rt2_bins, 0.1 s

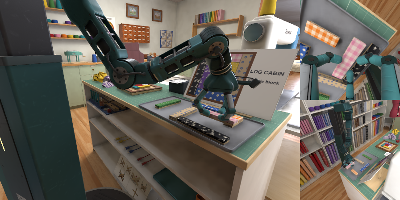R 196 -464 51, 0 0 -100, -88 48 0, 39, tips 0 -30 137, 23 13 136, -23 13 136. Base. Camera -315 -451 261, 87 39 -31, 41 -91 -1

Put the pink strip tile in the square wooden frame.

0 143 144 132 128 128 141 214 128 128 128 128 128 128 128 128 128 128 128 128
